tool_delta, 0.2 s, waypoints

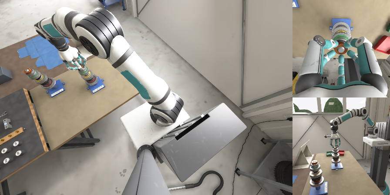R -456 587 479, 0 100 0, 96 0 -27, 36, tips 0 -27 144, 23 -7 143, 15 21 143, -15 21 143, -24 -8 143. Base. Camera 1644, 0 92 38, 100 0 0

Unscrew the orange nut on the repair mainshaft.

R500500505500500500516t500493503i509497504m505506504r495507504l492497504
